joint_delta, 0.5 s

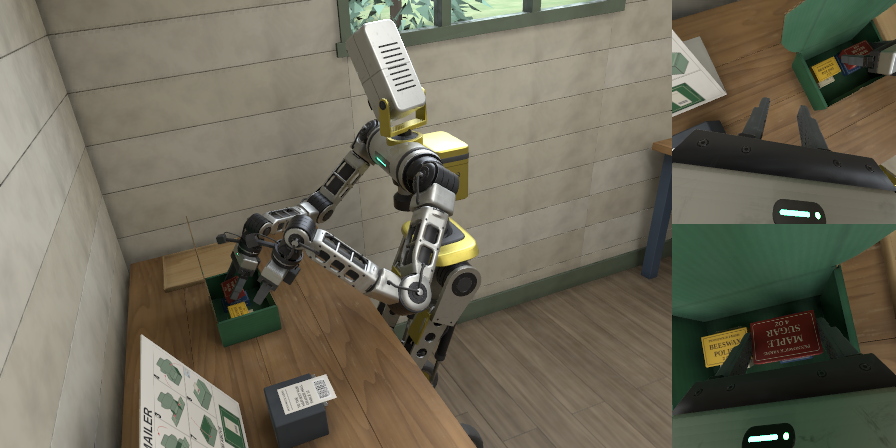R joints 45 0 -42 72 10 -79 35, 602 -19 73, 55 5 -83, 10 -100 0, 85. L joints 38 39 -10 105 58 -97 -7, 522 270 216, 48 -31 -82, -54 -84 0, 40. Torso joints 406. Base. Camera 556 1304 892, -19 -87 -45, -96 27 -10

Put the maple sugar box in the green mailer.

R502502487476514513505513 L641408435256513573332503 T501 B500500500
